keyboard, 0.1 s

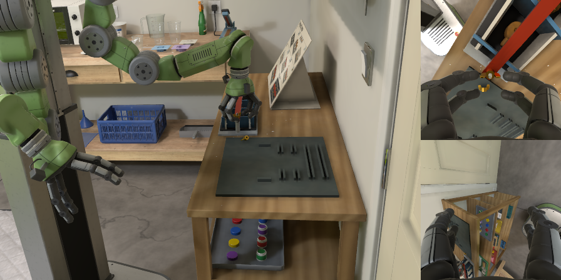R -292 511 848, 60 80 -2, -80 60 -1, 126, tips 18 -74 147, 18 74 147, -18 74 147, -18 -74 147. L 66 577 1396, -1 100 0, 86 1 52, 37, tips 18 26 130, 18 -26 131, -18 -26 131, -18 26 130. Base. Camera 640, -3 42 91, 100 6 0

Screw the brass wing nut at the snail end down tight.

L> d2 w3 q12 x1
